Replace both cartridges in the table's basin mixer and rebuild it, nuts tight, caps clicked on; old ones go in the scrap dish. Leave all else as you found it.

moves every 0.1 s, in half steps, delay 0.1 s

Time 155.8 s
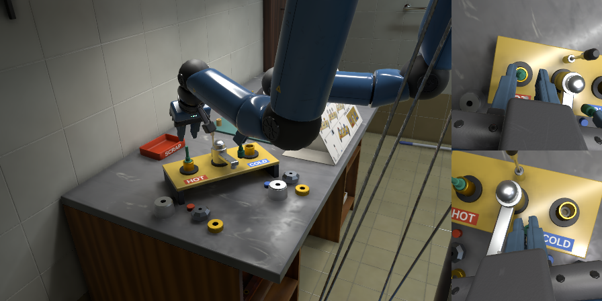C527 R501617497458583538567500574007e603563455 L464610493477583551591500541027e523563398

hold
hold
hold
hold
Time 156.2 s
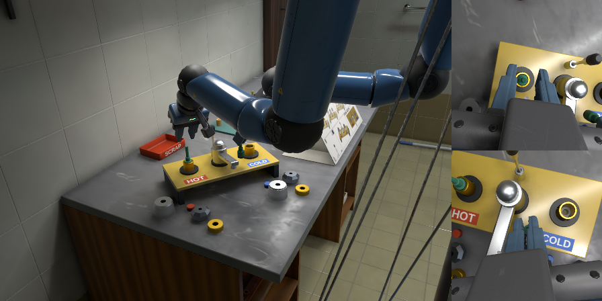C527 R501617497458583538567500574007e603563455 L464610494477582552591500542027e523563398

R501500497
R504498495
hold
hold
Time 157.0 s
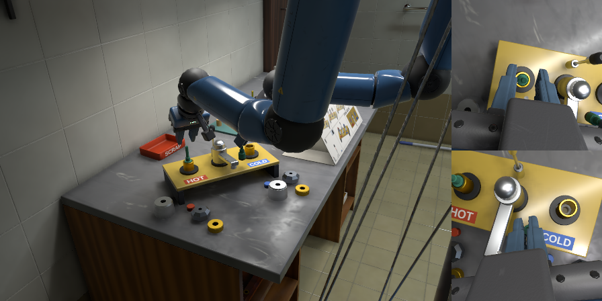C527 R502621496458583538567500574007e604563454 L464615494477582552591500542027e523563398

R500530500 L500542500
R500526500 L500524500
R500522500
R506524499
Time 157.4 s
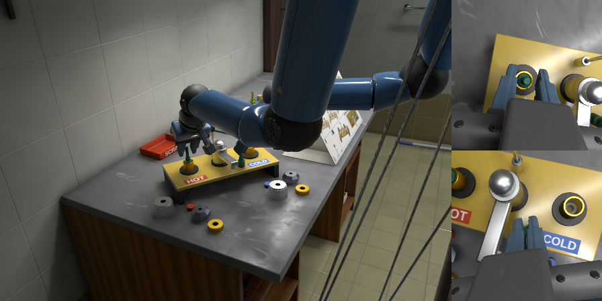C527 R501624496458582539567500574007e603563455 L464621494476582552591500541027e523562398

hold
R504524500
hold
hold
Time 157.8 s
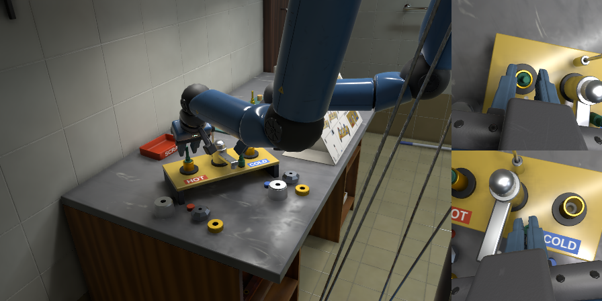C527 R501624496457582539567500574007e603563455 L464621493476582552591500542027e523562398

hold
L498500504
L496502505
hold
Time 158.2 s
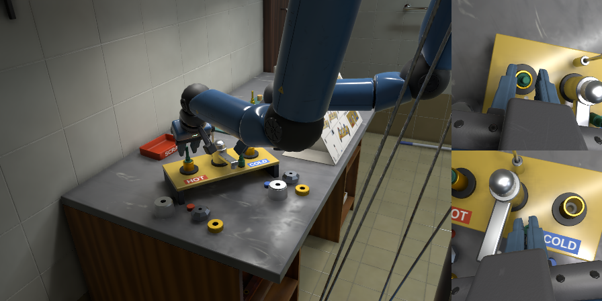C527 R501624496457581539567500574007e603563455 L464621494476582552591500542027e523562399

hold
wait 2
L497502502500500500472
L497502502
hold
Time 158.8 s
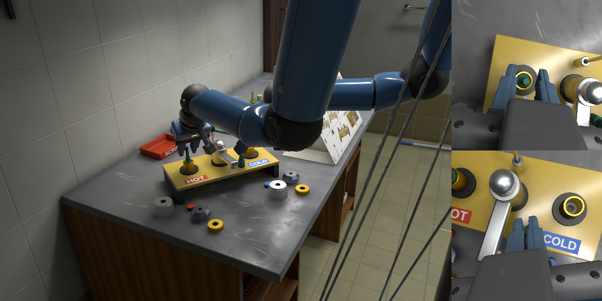C527 R501624496457582539567500574007e603563455 L464621494476582552591500542027e523562399

hold
hold
hold
L498496501
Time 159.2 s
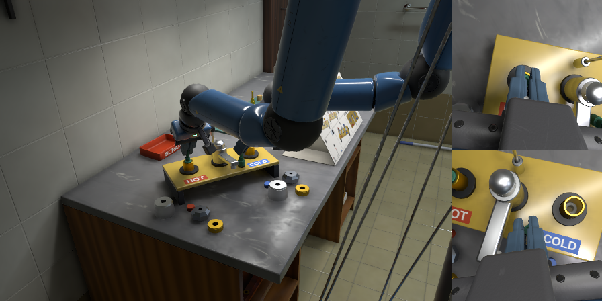C527 R501624496457582539567500574007e603563455 L464621494476582552591500542007e523562399

L498486501
L498474501
L498464501
L497456502
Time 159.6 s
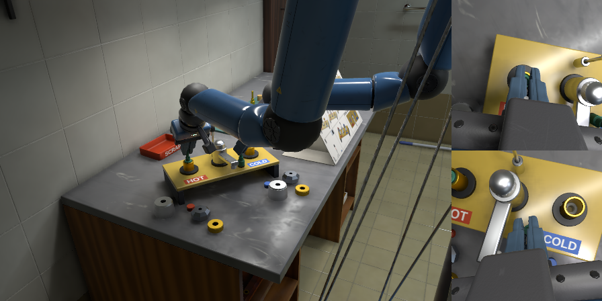C527 R501624496458582538567500574007e603563455 L464620494477583551591500541007e523563399

L497452502
L499436498
L499438498
L501476497
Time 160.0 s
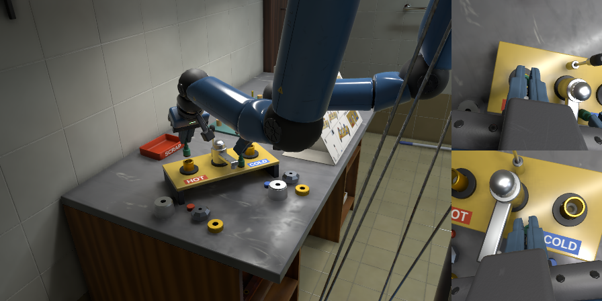C527 R501624496457581539567500574007e603563455 L463610494476582552591500542007e523562398

hold
hold
hold
hold
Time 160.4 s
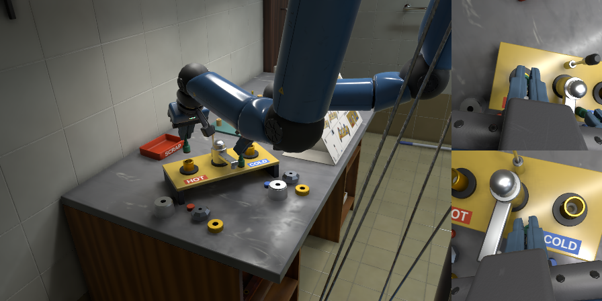C527 R501624496457582539567500574007e603563455 L463609493476582552591500542007e523562398

R506508499 L512494477
R506492499 L524488451
R503470501 L536482428
R501448502 L543478412
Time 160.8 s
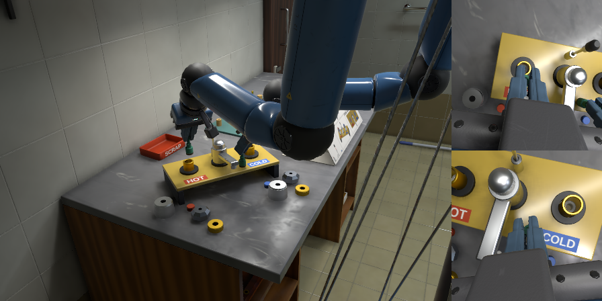C527 R502623496458583538567500574007e603563455 L467607486476582552591500542007e527564393

R507440508 L548478404
R514440520 L549480406
R521440536 L547484410
R526442548 L542490417
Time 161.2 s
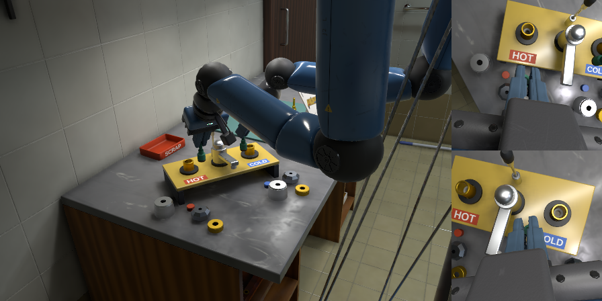C527 R504610499458583538567500574007e605563455 L477602466476582552591500541007e539564376

R528448551 L531502438
R527458549 L521510460
R521472539 L511508480
R513486527
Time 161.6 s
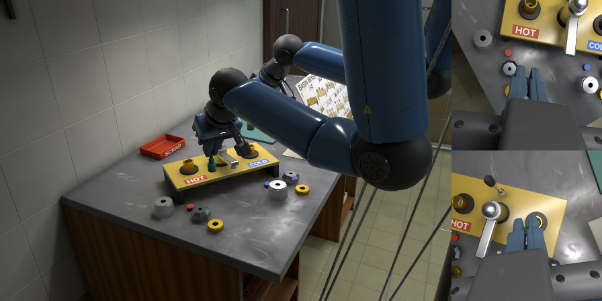C527 R510599510458583538567500574007e607564456 L484603454476582552591500541007e550561365

R508494514
R503498505
hold
hold
hold
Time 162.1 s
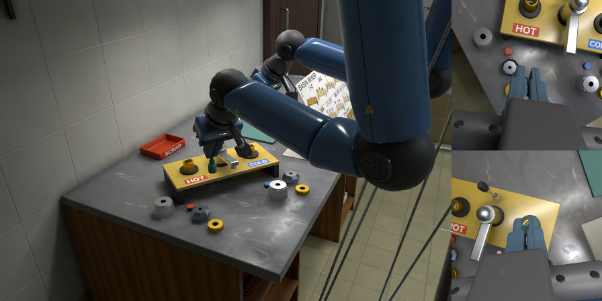C527 R511598512458583538567500574007e607564456 L484603453476582552591500542007e551561364

B500498505
B500494515
B500490527
B500487537
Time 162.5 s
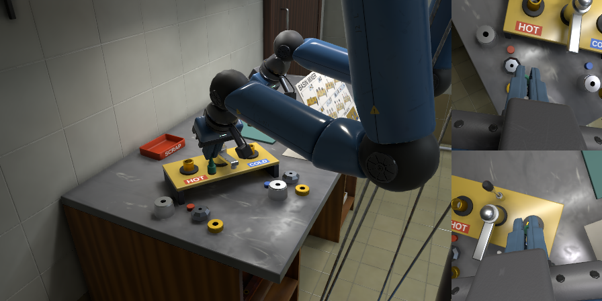C527 R509598511457583537565500576007e606564457 L483603451475582551590500544007e553561364

B500483546
B500480555
B500478563
B501476568
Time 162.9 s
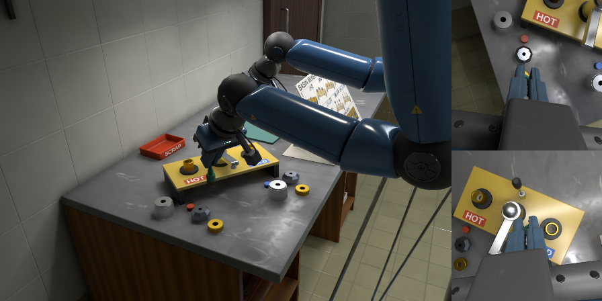C527 R499598503452583530553500585007e604564464 L483603440467582547582500557007e564561364

B501474573
B501473576
B501473578
B501473578
